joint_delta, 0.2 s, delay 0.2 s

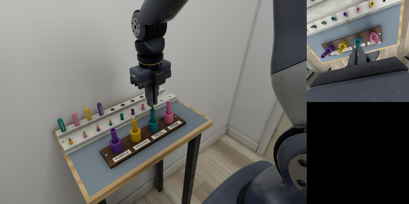R joints 3 33 99 0 48 -3, 464 -23 108, 0 0 -100, 0 -100 0, 6. Torso joints 518. Base. Camera 81 258 434, 66 -49 -57, -61 -79 -3

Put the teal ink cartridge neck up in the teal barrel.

R500531508500462501500 B500500500
